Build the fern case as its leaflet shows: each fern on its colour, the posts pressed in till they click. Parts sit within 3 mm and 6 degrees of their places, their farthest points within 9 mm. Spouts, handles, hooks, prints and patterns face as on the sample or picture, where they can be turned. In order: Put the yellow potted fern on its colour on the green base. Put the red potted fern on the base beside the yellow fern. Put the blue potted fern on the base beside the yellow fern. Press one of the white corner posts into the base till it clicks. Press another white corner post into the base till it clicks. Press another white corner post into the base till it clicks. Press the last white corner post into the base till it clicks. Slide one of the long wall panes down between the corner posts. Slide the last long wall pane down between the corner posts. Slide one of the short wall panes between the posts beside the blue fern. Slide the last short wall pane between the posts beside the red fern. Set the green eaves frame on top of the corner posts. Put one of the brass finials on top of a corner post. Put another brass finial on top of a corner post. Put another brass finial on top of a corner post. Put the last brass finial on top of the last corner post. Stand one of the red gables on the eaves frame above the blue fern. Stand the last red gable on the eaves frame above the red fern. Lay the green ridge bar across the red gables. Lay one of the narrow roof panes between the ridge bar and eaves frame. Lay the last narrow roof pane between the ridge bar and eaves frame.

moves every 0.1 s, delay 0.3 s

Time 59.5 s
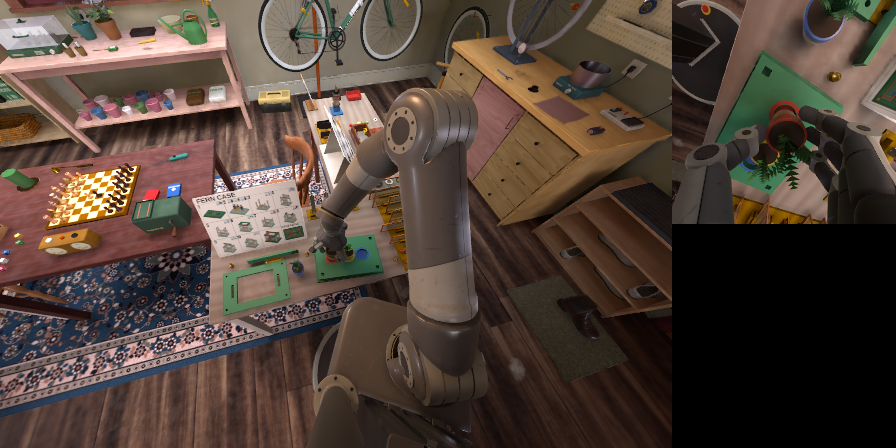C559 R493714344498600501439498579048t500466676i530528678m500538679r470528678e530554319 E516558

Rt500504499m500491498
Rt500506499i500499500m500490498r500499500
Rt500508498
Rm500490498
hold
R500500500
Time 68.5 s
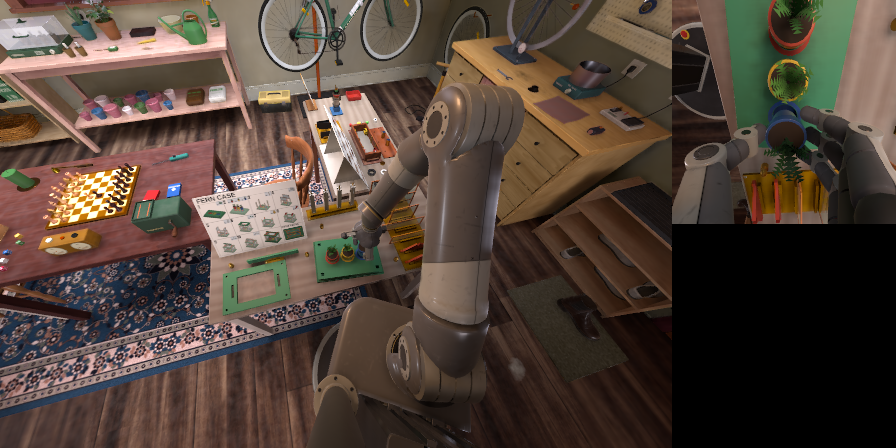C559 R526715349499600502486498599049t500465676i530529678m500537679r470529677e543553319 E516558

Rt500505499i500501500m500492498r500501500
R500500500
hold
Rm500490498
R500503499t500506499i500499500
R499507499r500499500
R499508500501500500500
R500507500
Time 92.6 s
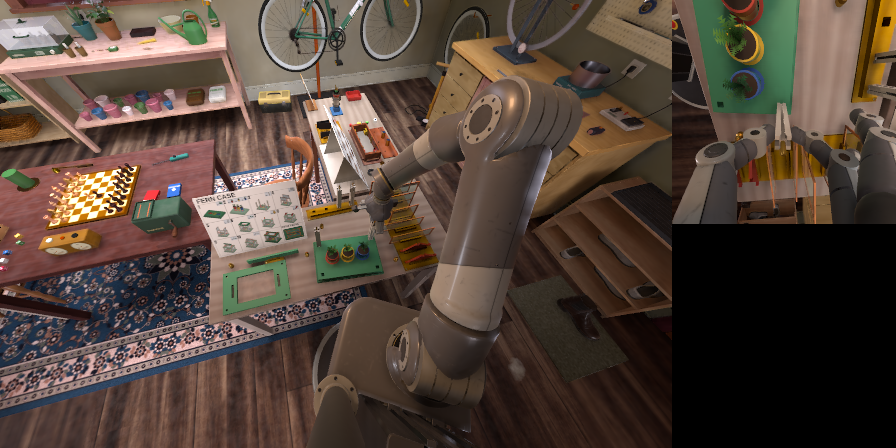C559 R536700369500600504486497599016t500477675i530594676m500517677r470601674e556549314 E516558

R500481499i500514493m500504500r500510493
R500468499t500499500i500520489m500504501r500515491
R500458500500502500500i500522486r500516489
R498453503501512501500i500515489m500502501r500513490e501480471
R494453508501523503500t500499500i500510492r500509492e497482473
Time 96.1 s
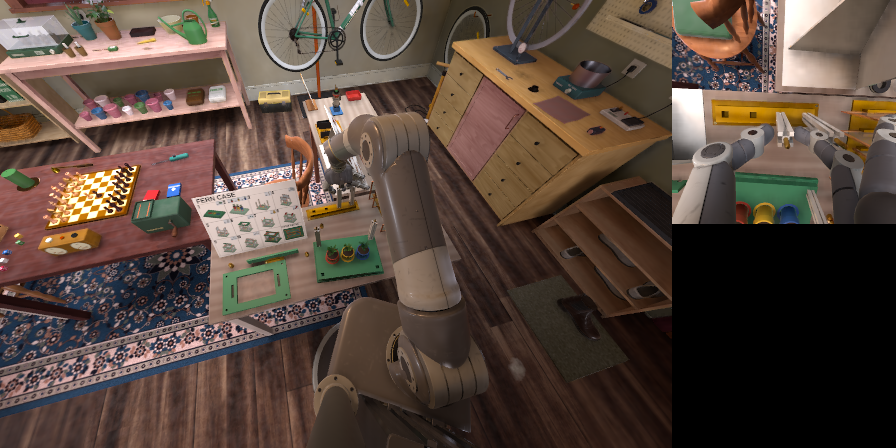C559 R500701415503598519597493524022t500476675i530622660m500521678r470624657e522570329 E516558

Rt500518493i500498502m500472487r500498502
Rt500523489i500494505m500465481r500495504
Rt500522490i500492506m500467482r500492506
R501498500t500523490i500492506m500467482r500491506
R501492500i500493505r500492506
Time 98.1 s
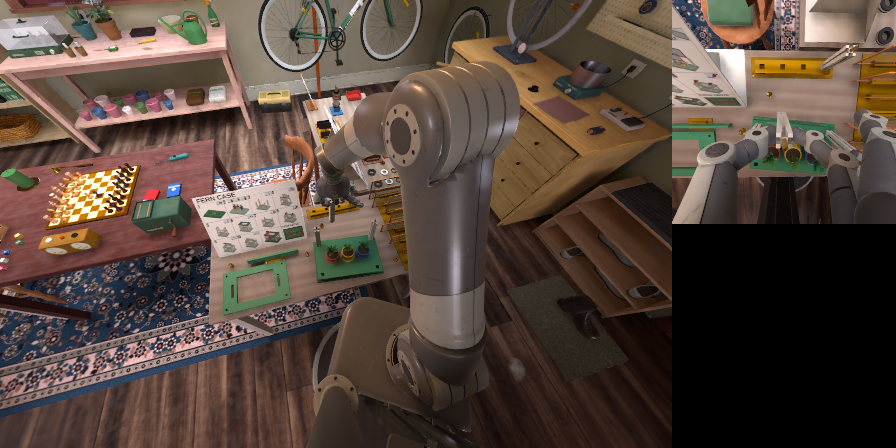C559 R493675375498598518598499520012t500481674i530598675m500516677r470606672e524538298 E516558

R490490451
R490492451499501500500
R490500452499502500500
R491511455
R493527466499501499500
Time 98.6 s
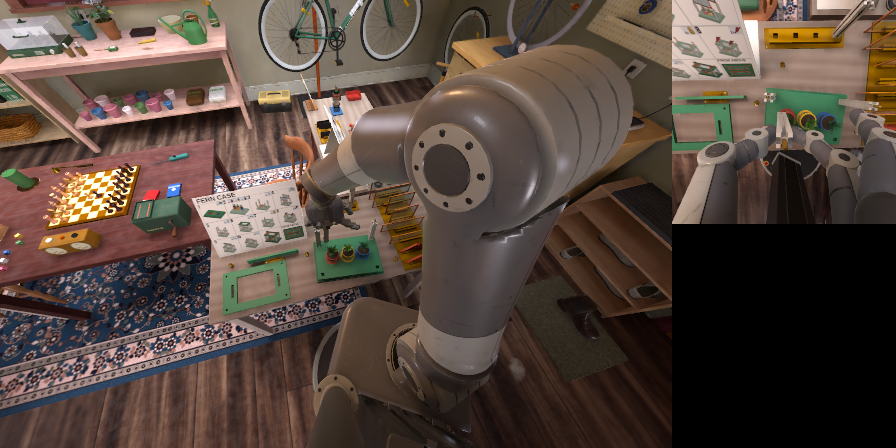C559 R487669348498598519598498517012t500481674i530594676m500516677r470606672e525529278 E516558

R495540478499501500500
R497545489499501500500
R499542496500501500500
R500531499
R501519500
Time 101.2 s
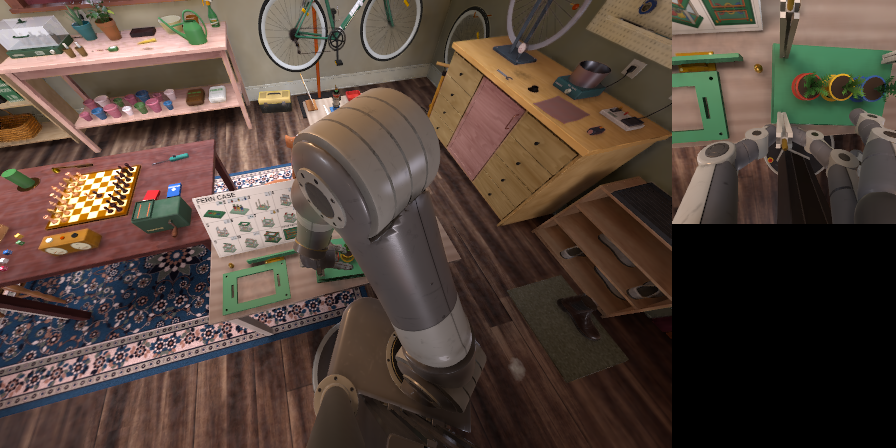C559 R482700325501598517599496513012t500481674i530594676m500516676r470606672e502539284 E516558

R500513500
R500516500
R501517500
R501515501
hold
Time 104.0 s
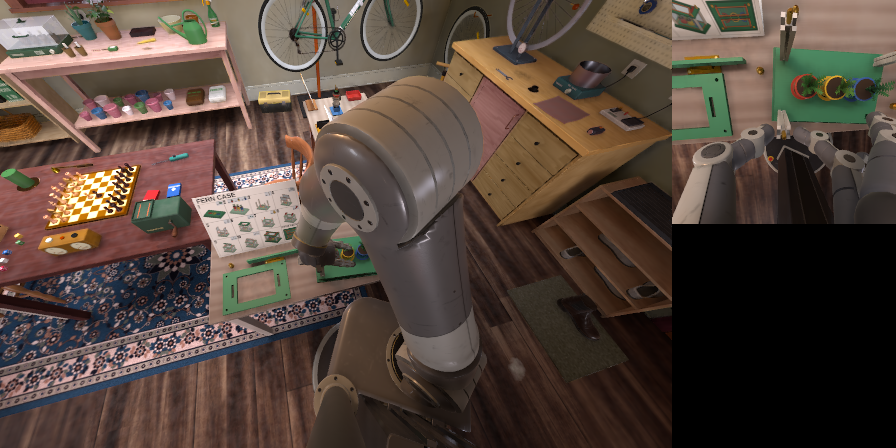C559 R483691325501598518599496513025t500475676i530614665m500523678r470613667e508535281 E516558

R504470515498474497500r500505496
R507477522497473498500
R510484528497473498500i500501499
R512492533498473497500
R512498535498472497500
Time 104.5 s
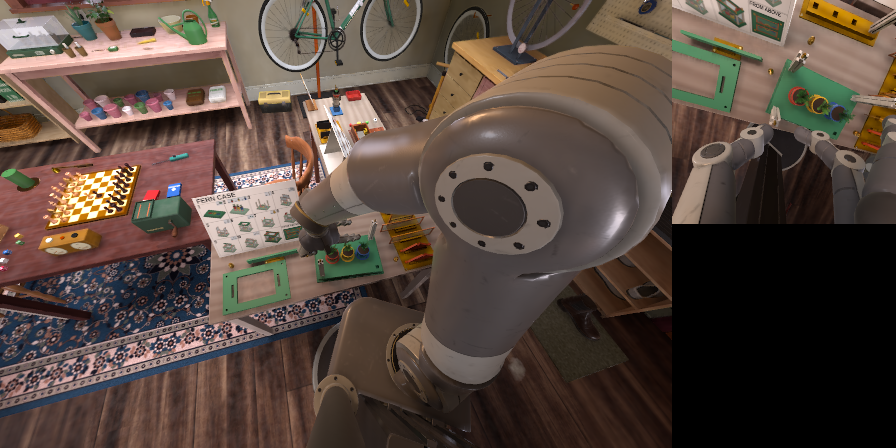C559 R484671330499599515585493552028t500473676i530624657m500524678r470624658e526527273 E516558

R513503536498470497500
R514505537498470497500
R513506536498471497500
R513506536498471497500
R513506536498470497500
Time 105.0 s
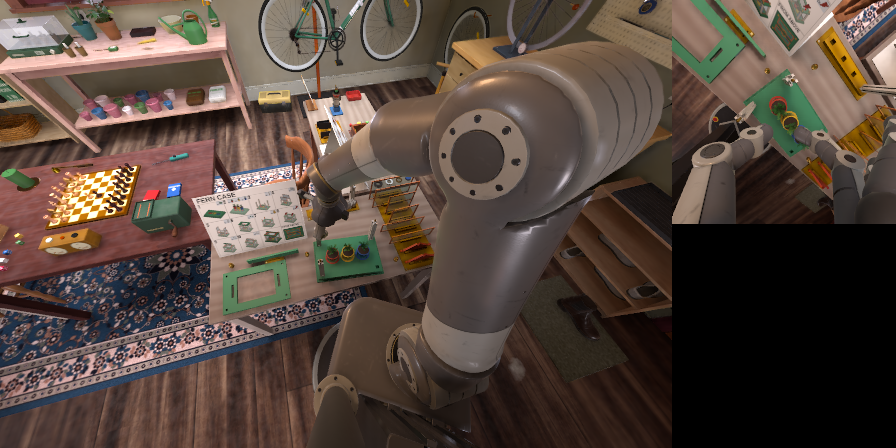C559 R491669349497600509546493589028t500473676i530624657m500524678r470625657e531529282 E516558

R513506536498470497500
R512506535499471498500
R512505534501471498500
R511505532502471498500
R511505531503471497500
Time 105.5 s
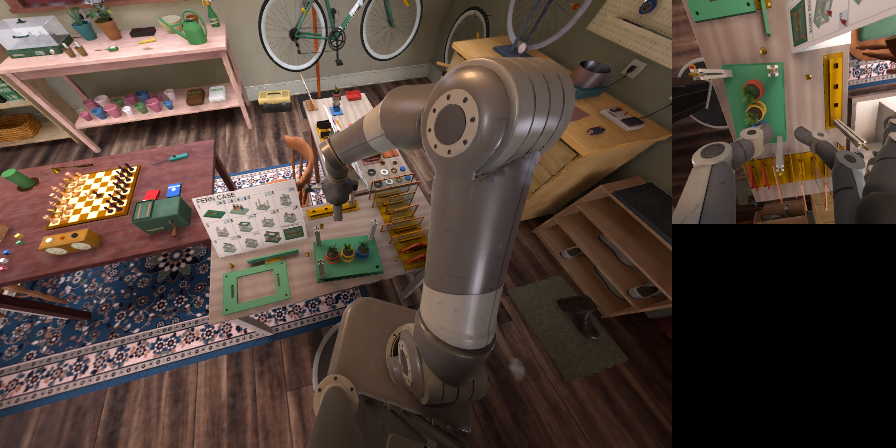C559 R498673368499600503490497599028t500473676i530624657m500524678r470625657e535538300 E516558

R511505531504471498500
R511505530504471498500
R512505530504471498500
R511505531503471498500
R511505531503471498500
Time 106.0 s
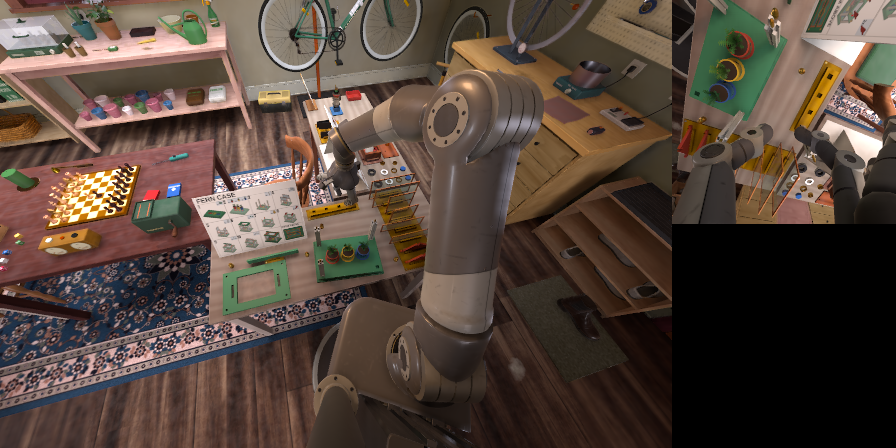C559 R505675386500600507439495579028t500473676i530624657m500524678r470625657e541546311 E516558

R512505531503471498500
R512505531504471498500
R511505531504471498500
R511507530504471498500
R511510529503471498500
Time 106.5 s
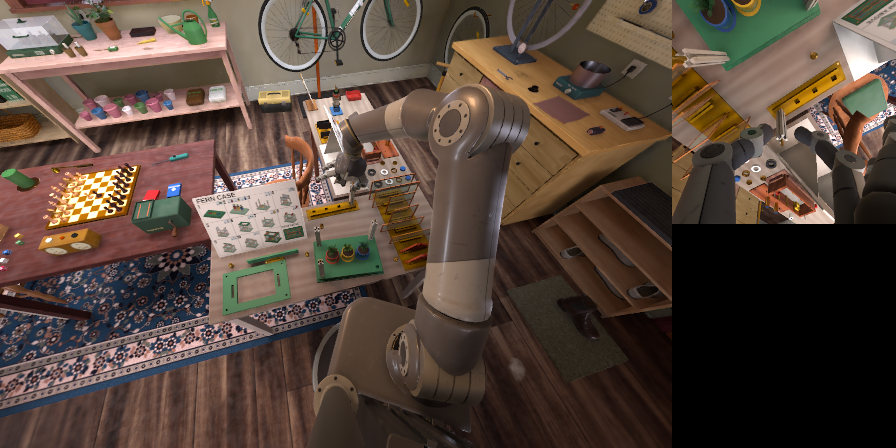C559 R511678404499599512406495533028t500473676i530624657m500524678r470625657e548555320 E516558

R509512522503475499500
R505515512503481499500
R501511504502488499500
R500505501501495500500
hold
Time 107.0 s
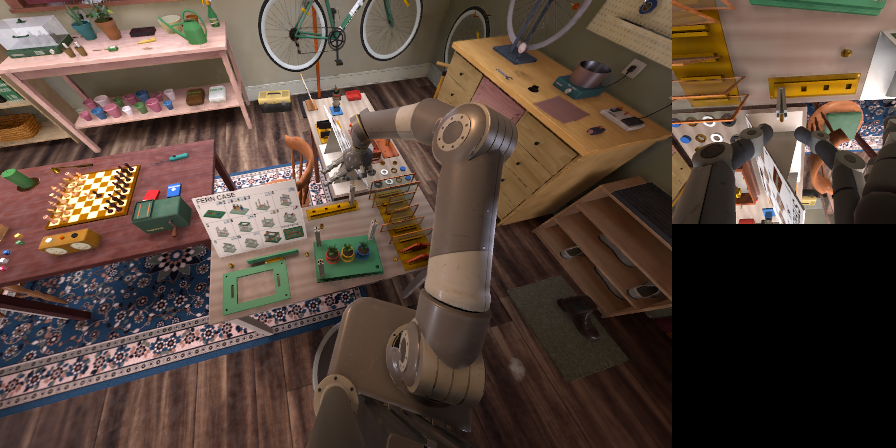C559 R516684418494599515402497482028t500473676i530624657m500524678r470625657e555566328 E516558

hold
hold
hold
R500506499
R500513498500500499500
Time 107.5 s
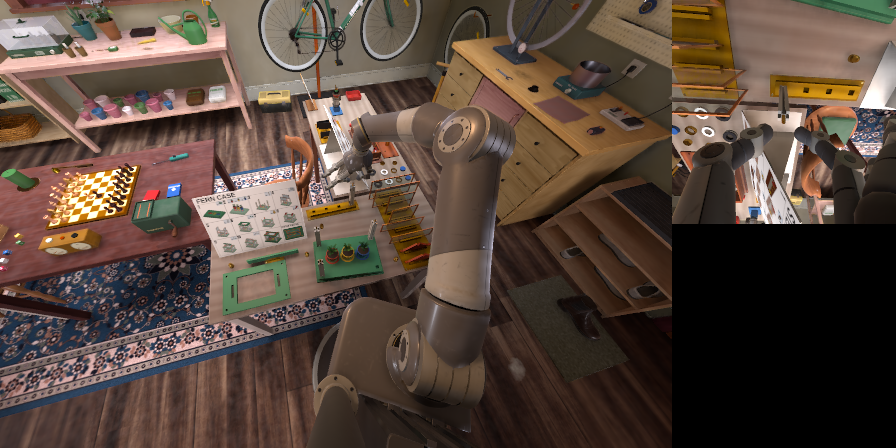C559 R516686419493598516403498474028t500473676i530624657m500524678r470625657e557569330 E516558

R500517499
R500519500
R501521499
R500520499
R500516500
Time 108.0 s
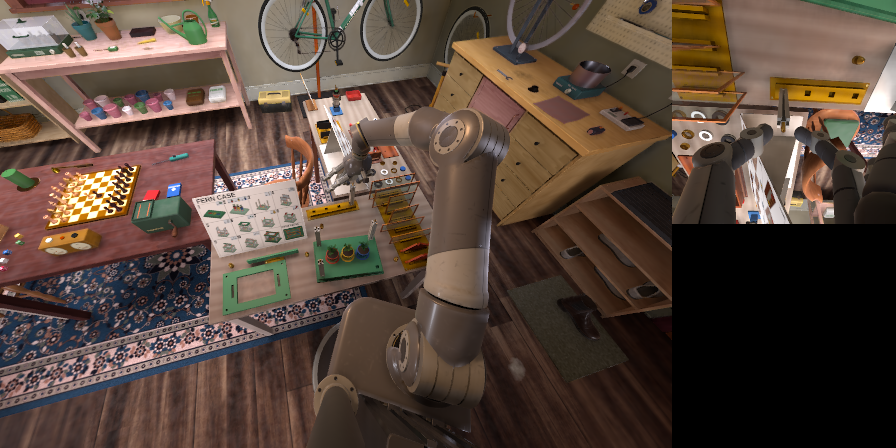C559 R516692419494599516403499474028t500473676i530624657m500524678r470625657e556571331 E516558

R500512500t500504500m500496500
R501507500t500505500m500490500
Rt500505500m500496500
R500501500t500505500m500495500
Rt500505500m500499500
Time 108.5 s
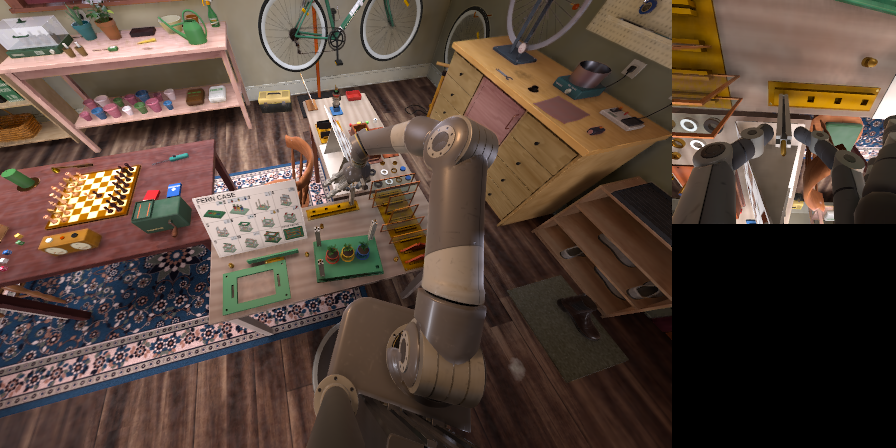C559 R516701418494599516403499474024t500475676i530624657m500522678r470625657e556576334 E516558

Rt500504499i500500501m500493498r500499500
Rt500512495i500495505m500479491r500496504
Rt500520490i500493506m500467483r500493506
Rt500520490i500491508r500492506
R500499500t500520491i500492506r500492506
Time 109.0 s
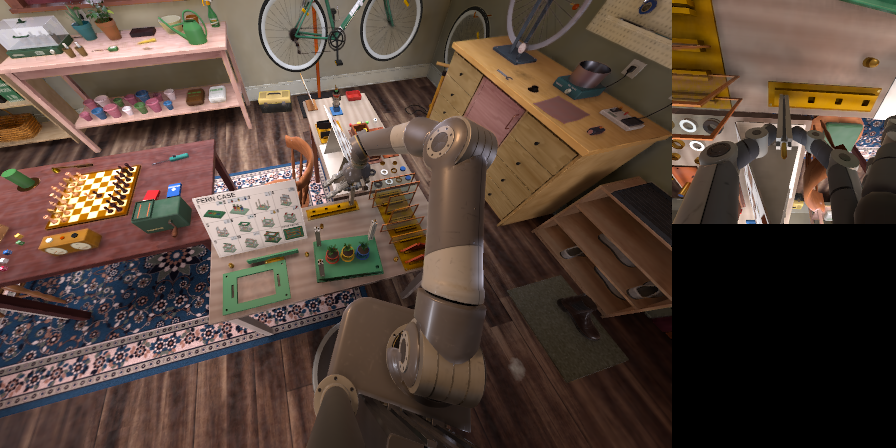C559 R516701418494599516403499474015t500479676i530625657m500518678r470623658e556576334 E516558

R500492500i500492506m500468484r500492506
R500483500500501500500t500520491i500492506m500467483r500492505
R501474498500506500500i500492505r500492505
R501467494500511500500i500495503r500492505
R503460487500515500500r500492505
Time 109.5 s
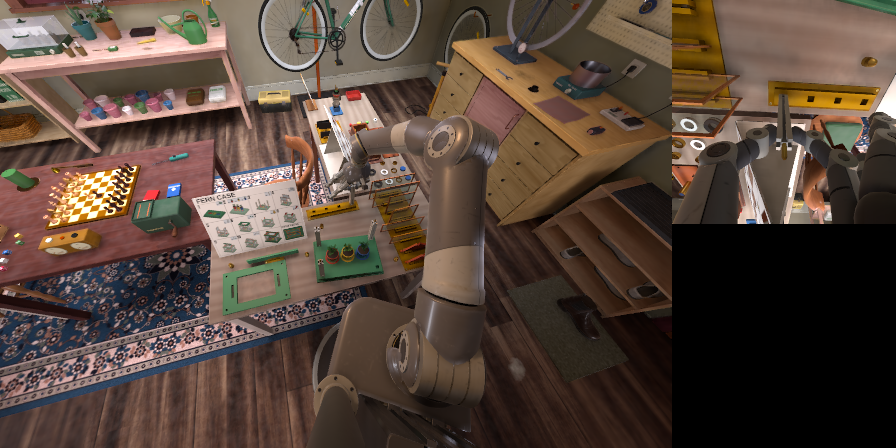C559 R516699418494598516403498475012t500481675i530612667m500517677r470612667e556576334 E516558

R505456479500518500500i500496502r500492505
R508458471500520500500e499461469
R510462464499520500500i500495502
R511465462499520500500i500495502r500499500
R511466462499520500500i500495502
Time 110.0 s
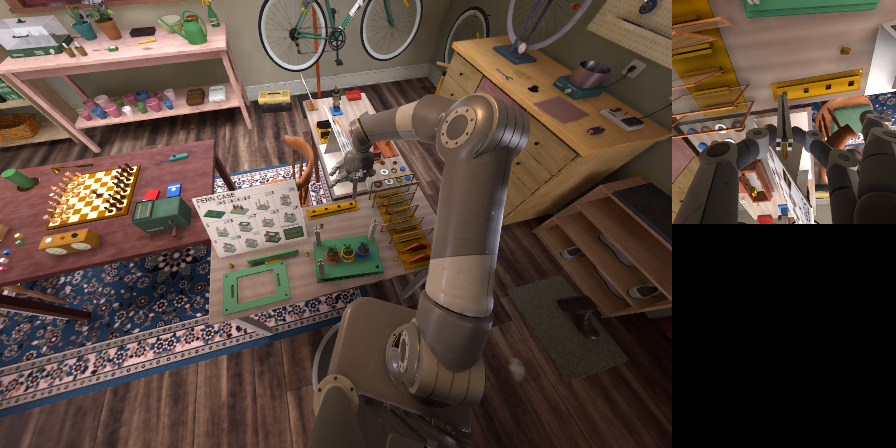C559 R518679411498598518400498500012t500481675i530604672m500517677r470600675e554560324 E516558

R511468460499520500500i500495502
R512470459499520500500r500498501
R512475457499520500500
R513481454499520500500
R514488452498520500500
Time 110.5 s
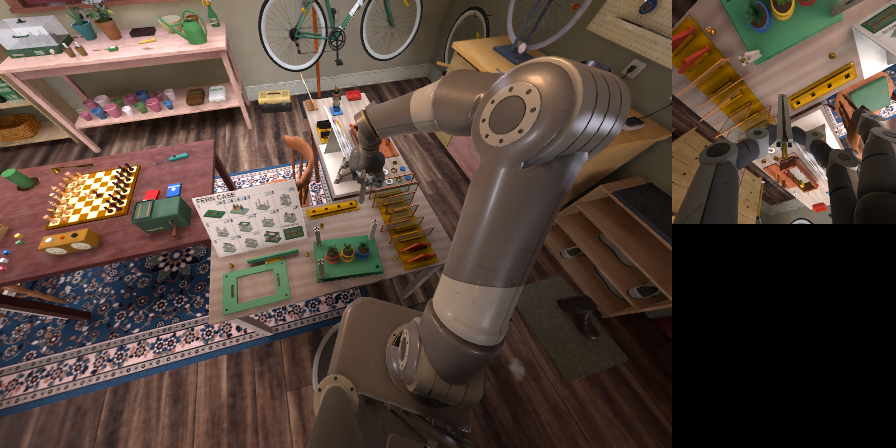C559 R524660390505598518408498538012t500481675i530596675m500517677r470598675e552540303 E516558

R515495451498520500500
R515504451499520499500
R514511451499519499500
R513517453499519500500
R513522455499520500500
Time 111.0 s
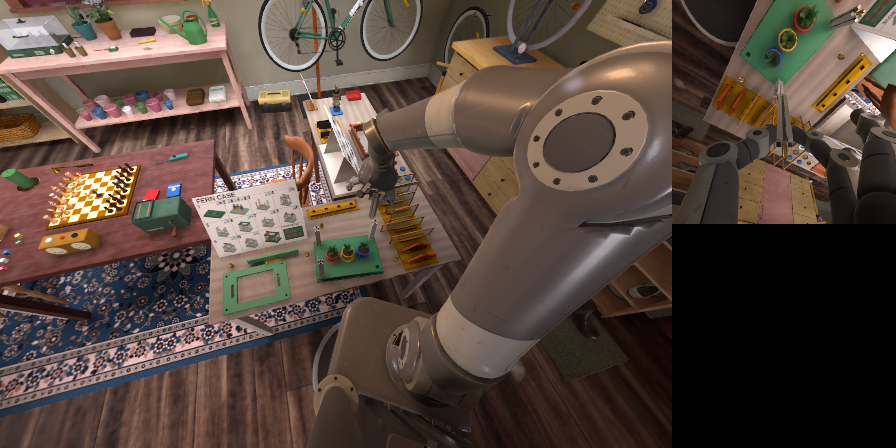C559 R532653364511598514429497570012t500481675i530595676m500517677r470596676e547528279 E516558

R512530460499520500500
R510537467499520500500
R507543476499520500500
R505547484500519500500
R502547492500514500500
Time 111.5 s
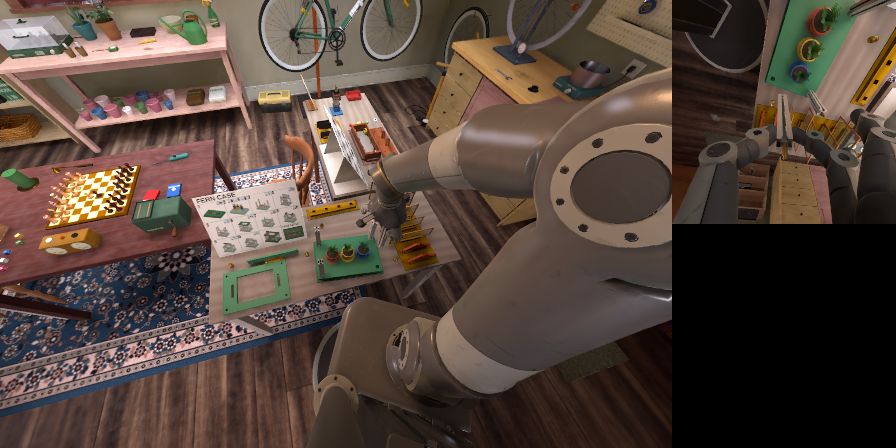C559 R539665340515598509460498592012t500481675i530595676m500517677r470596676e543524268 E516558

R500543497500508500500
R500532499500504500500
R500519500
R500508500
R500503500
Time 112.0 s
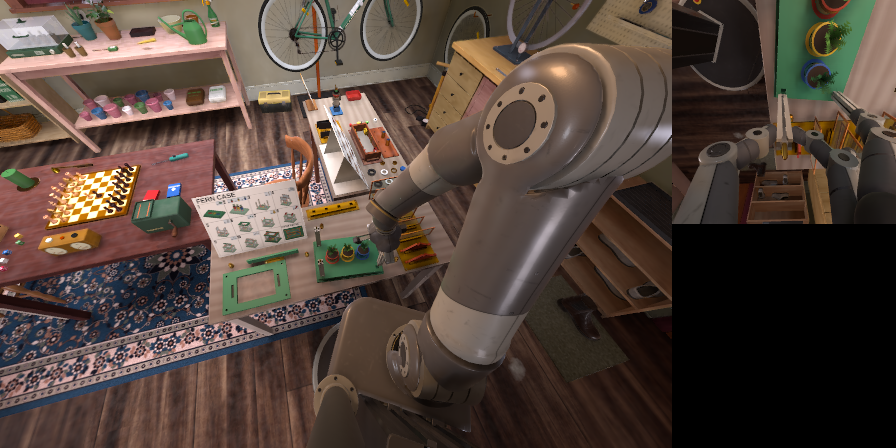C559 R541690333517598504485499599012t500481675i530595676m500517677r470596676e544532289 E516558

hold
hold
hold
hold
R501503500502500500500
R500506499503499501500
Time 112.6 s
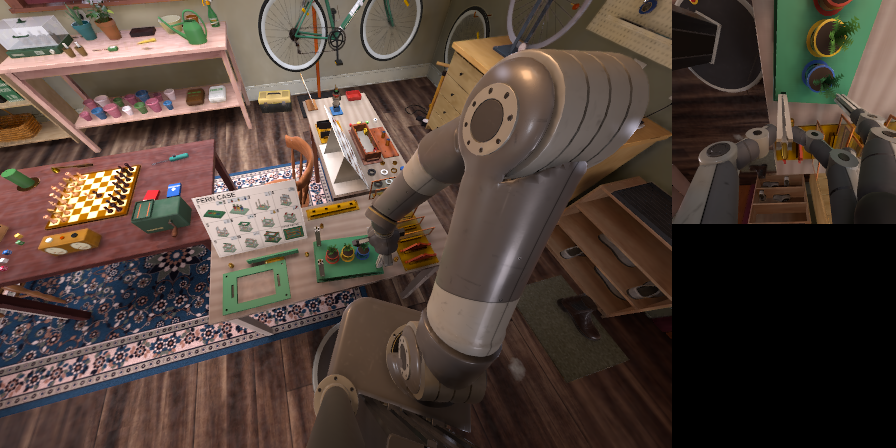C559 R541694334517598504486498599012t500481675i530595676m500517677r470596676e543535295 E516558

R499507499
R500506500
R501506500
R500506500
hold
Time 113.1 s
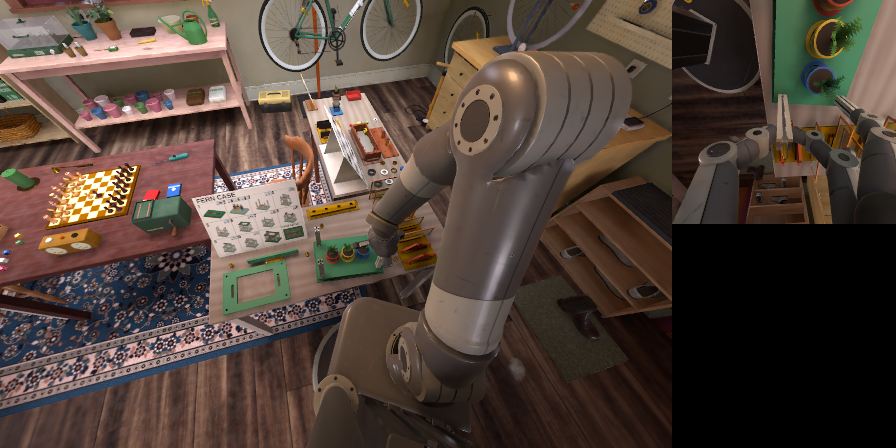C559 R541696334516598507485496599012t500481675i530595676m500517677r470596676e541535296 E516558

hold
hold
R500503500
R500506500
R500508500
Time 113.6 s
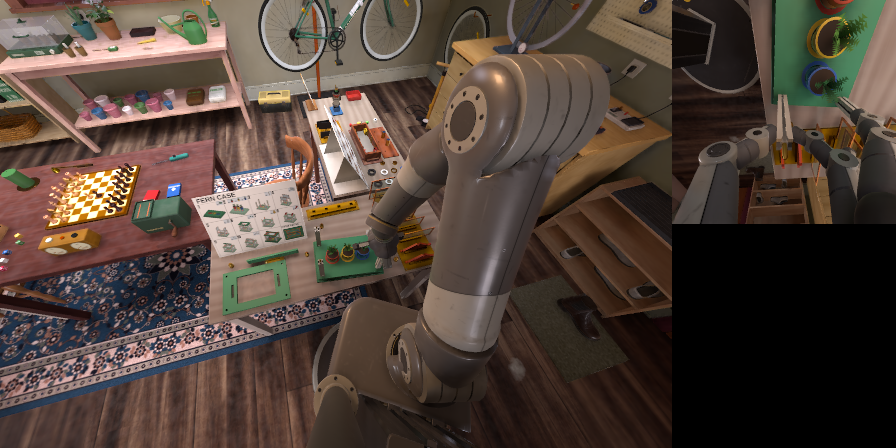C559 R541698334516598507485496599012t500481675i530595676m500517677r470596676e540537298 E516558

R500508500
R500510499m500466483r500499500
R500512500t500522490m500465482
R500515500m500464481
R500517501
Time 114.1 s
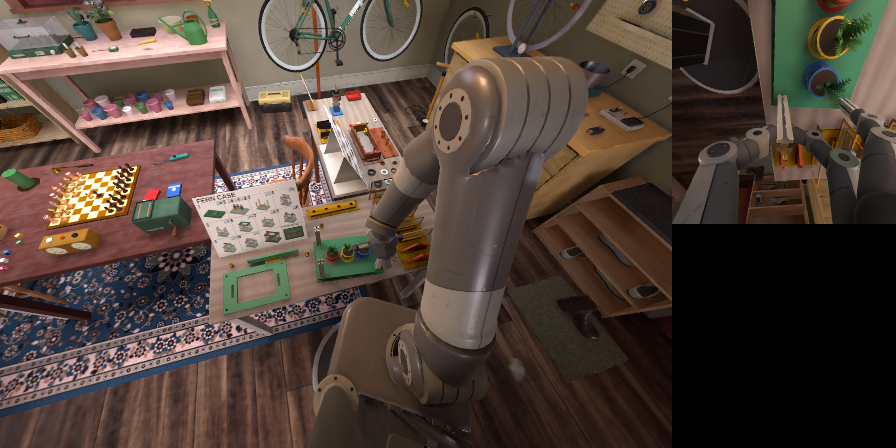C559 R541700334516598507485495599012t500482674i530595676m500517677r470596676e538538301 E516558

R500516501
hold
hold
R500507501
R500502501
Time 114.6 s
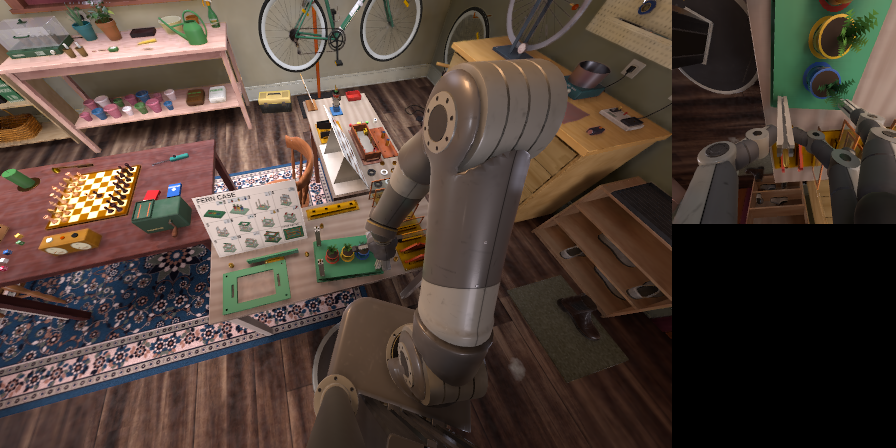C559 R541702334517598507485495599011t500482674i530595676m500517676r470594676e536539303 E516558

R500499500
R500496500
R500496500500500500500
Rt500524489m500464481
hold
